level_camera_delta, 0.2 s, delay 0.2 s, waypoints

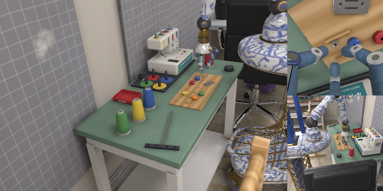R 276 655 1410, -1 100 0, -100 0 -7, 26, tips 0 -21 146, 18 10 146, -18 10 147. Base. Camera 1470, -5 50 87, 100 10 0

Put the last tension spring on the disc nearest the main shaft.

R500501500500500500501t500500500i500500500m500500500 B500500500
